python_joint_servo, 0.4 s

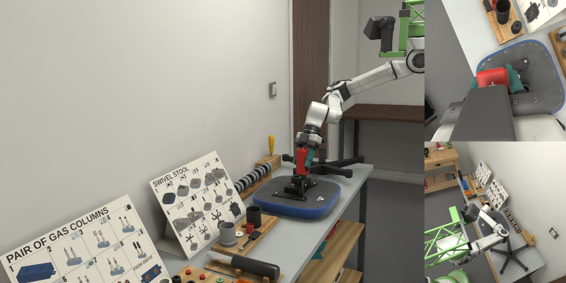R joints -4 68 -100 100 49 -59 36, 690 513 222, 12 49 -87, 97 -24 0, 46. Torso joints 551. Base. Camera 157 1951 729, 54 -80 -25, -84 -54 -6
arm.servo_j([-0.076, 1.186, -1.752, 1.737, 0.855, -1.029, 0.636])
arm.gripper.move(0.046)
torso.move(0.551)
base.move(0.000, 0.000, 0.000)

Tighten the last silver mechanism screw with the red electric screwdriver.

arm.servo_j([-0.071, 1.249, -1.719, 1.734, 0.939, -1.039, 0.606])
arm.gripper.move(0.037)
torso.move(0.553)
